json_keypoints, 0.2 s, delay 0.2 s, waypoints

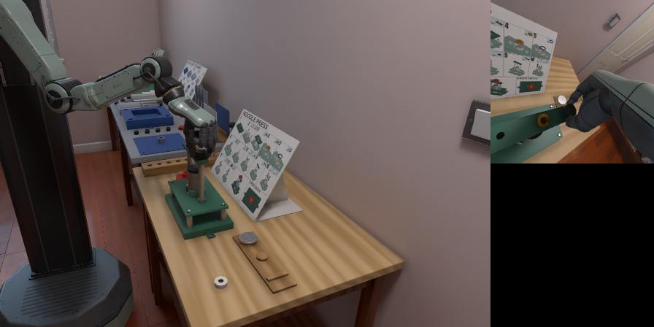R 504 524 1012, 4 -2 -100, 70 72 2, 11, tips 12 35 149, 26 77 151, 8 54 83, -14 51 74. Base. Camera 1431 277 1397, -84 36 -40, 38 93 3
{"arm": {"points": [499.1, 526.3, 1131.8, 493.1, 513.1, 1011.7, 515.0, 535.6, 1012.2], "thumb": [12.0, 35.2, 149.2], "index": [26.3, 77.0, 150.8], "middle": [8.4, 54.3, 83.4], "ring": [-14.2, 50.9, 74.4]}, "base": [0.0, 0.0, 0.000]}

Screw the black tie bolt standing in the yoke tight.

{"arm": {"points": [498.9, 525.1, 1131.8, 491.6, 511.6, 1011.6, 515.8, 536.6, 1012.3], "thumb": [18.6, 30.8, 148.9], "index": [20.7, 81.2, 150.4], "middle": [8.3, 54.2, 83.5], "ring": [-14.2, 50.9, 73.0]}, "base": [0.0, 0.0, 0.001]}
